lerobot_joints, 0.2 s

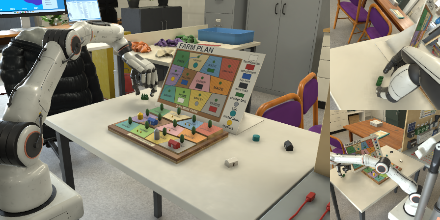R joints -30 46 52 -70 106 66, 733 237 837, -1 0 -100, 41 -91 0, 30, tips 21 31 177, 22 102 178, 9 62 105, -14 58 94, -30 56 84. Torso joints 315. Base. Camera -195 -837 1284, 66 67 -35, 71 -70 -1
{"j1.pos": -30.1, "j2.pos": 46.2, "j3.pos": 52.3, "j4.pos": -69.9, "j5.pos": 105.6, "j6.pos": 66.4, "grip.pos": 22, "thumb_x.pos": 21.2, "thumb_y.pos": 31.0, "thumb_z.pos": 176.5, "index_x.pos": 21.7, "index_y.pos": 102.0, "index_z.pos": 178.1, "middle_x.pos": 9.3, "middle_y.pos": 62.1, "middle_z.pos": 104.9, "ring_x.pos": -13.7, "ring_y.pos": 57.5, "ring_z.pos": 93.6, "little_x.pos": -30.1, "little_y.pos": 55.5, "little_z.pos": 84.3, "t1.pos": 314.7, "forward.pos": 0.0, "left.pos": 0.0, "turn_left.pos": 0.0}

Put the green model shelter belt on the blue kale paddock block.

{"j1.pos": -30.1, "j2.pos": 46.3, "j3.pos": 53.9, "j4.pos": -69.0, "j5.pos": 103.6, "j6.pos": 68.5, "grip.pos": 22, "thumb_x.pos": 21.3, "thumb_y.pos": 31.1, "thumb_z.pos": 176.5, "index_x.pos": 21.6, "index_y.pos": 101.7, "index_z.pos": 178.1, "middle_x.pos": 9.3, "middle_y.pos": 62.3, "middle_z.pos": 105.2, "ring_x.pos": -13.8, "ring_y.pos": 57.5, "ring_z.pos": 93.4, "little_x.pos": -30.0, "little_y.pos": 55.3, "little_z.pos": 83.6, "t1.pos": 314.8, "forward.pos": 0.1, "left.pos": -0.1, "turn_left.pos": 0.0}
